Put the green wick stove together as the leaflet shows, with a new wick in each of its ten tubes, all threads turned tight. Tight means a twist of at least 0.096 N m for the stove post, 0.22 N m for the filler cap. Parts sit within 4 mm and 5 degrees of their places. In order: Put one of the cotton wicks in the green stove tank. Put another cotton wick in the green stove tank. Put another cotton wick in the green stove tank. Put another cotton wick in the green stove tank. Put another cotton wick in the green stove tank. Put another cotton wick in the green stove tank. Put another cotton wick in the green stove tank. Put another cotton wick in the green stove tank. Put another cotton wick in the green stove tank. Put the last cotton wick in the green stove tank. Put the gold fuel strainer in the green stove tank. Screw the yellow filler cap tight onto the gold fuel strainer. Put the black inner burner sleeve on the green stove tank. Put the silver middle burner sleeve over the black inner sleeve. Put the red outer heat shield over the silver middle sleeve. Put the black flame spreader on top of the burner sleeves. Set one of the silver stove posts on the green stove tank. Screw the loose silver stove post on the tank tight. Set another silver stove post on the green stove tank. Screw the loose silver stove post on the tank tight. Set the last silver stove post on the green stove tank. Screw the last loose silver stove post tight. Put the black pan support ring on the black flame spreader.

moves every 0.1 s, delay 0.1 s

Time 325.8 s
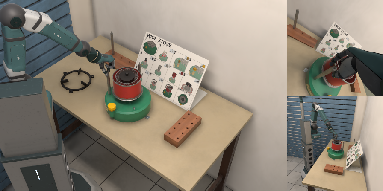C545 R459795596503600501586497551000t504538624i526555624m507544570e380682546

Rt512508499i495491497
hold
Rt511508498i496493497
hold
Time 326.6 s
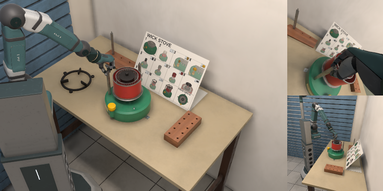C545 R459795596503600501586496551001t511535624i519558625m507544570e380682545

Rt509514495
Rt505500500i498501500
Rt503498499i499503500
Rt503496499i500505500
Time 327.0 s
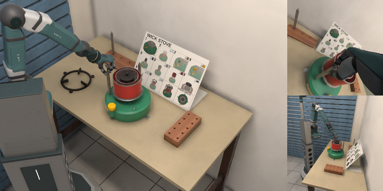C545 R459795596503600501586496551004t515533624i516561625m507544570e380682546

Rt500497500
Rt494499500i505502500
Rt489503500i509498500
Rt487506500i511495500
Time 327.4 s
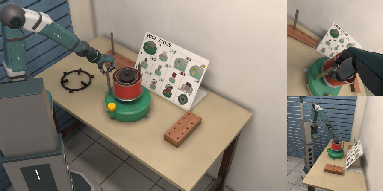C545 R459795596503600501586496551008t510531624i520564625m507544570e380682546

Rt492507500i507494500
Rt500509500i501492499
Rt508512498i496489497
Rt511512498i495487496
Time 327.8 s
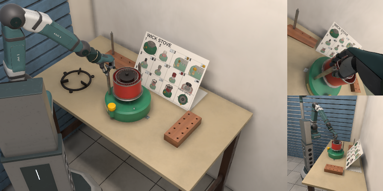C545 R459795596503600501586497551000t504539624i526555624m507544570e380682546

Rt511508499i496492498
Rt511507498i496492497
hold
Rt511510497i496492496
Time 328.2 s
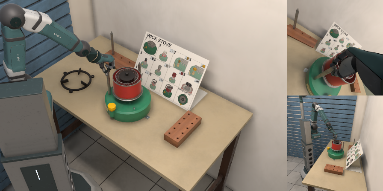C545 R459795596503600502586496551000t507537624i523556625m507544570e380682545

Rt511511496
Rt511512496i496491496
Rt511513495
Ri498489495
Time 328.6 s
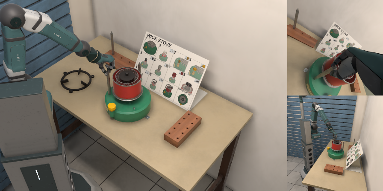C545 R459795596503600501586496551001t511535624i518559625m507544570e380682546

Ri500488496
Rt504499500i498502500
Rt504496500i499505500
Rt502496500
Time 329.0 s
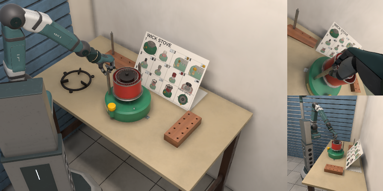C545 R459795596503600501586496551005t515532625i516561625m507544570e380682546

Rt497498499i503503499
Rt491501500i508500500
Rt488505500i511496500
Rt489506500i510495500
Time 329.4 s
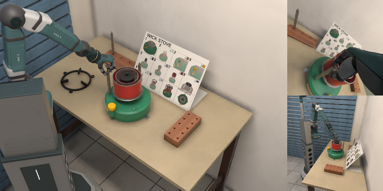C545 R459795596503600501586496551006t508532624i523563625m507544570e380682546

Rt497508499i504493499
Rt504510499i497490498
Rt510513498i494487497
Rt511508499i495491498
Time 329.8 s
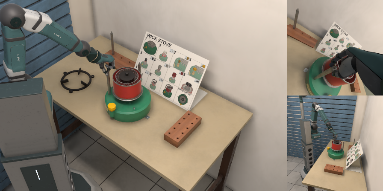C545 R459795596503600501586496551000t505539624i525555624m507544570e380682545

Ri496493497
R500501500t511508498
Rt511510497i497492496
Rt511511496i497491496
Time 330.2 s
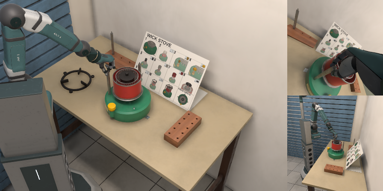C545 R459795596503600502586496551000t508537625i523557625m507544570e380682545

Ri496490496
Rt511512496i496490496
Rt510513495
hold
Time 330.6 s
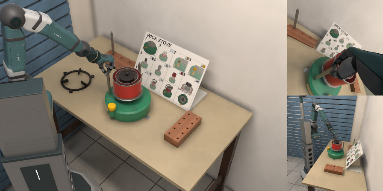C545 R459795596503600502586496551002t512534624i518559625m507544570e380682546

Rt505500499i498501500
Rt504498500i498504500
Rt503496500i498505500
Rt499497500i501504500
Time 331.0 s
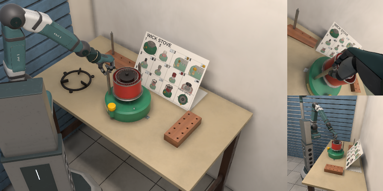C545 R459795596503600501586496551006t516532624i515562625m507544570e380682546

Rt493499500i506501500
Rt488503500i510497500
Rt488506500i511494500
Rt493507499i506494499
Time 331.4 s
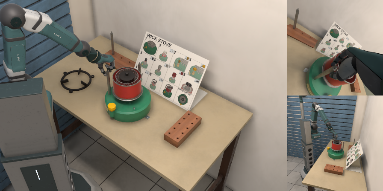C545 R459795596503600501586496551003t504534624i527560625m507544570e380682546

Rt502510499i500492498
Rt509512498i495488497
Rt510512498i494488497
Rt511508499i496492498
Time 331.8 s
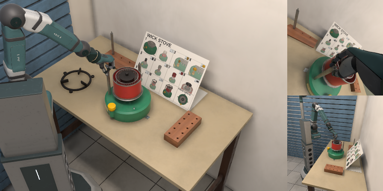C545 R459795596503600502586496551000t505539624i525555625m507544570e380682546

hold
Rt512509497i497492496
Ri496492496
Rt511511496
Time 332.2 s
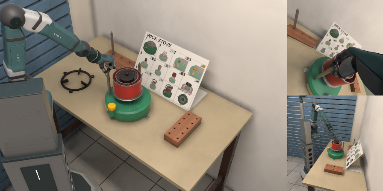C545 R459795596503600502586496551000t508536624i522557625m507544570e380682546

Rt511512495i496490495
hold
hold
Rt508514495i500488496
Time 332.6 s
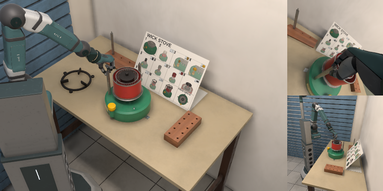C545 R459795596503600501586496551002t513534624i517559625m507544570e380682546

Rt504499500i499502500
Rt503496500i498505500
Rt501496500i499505500
Rt496498500i504503500
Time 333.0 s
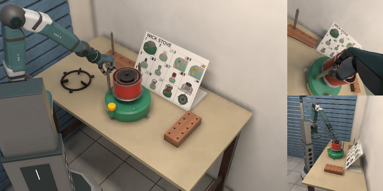C545 R459795596503600501586496551008t516531624i515564625m507544570e380682546

Rt490501500i509499500
Rt488505500i512495500
Rt491507500i509494500
Rt498509499i502492499
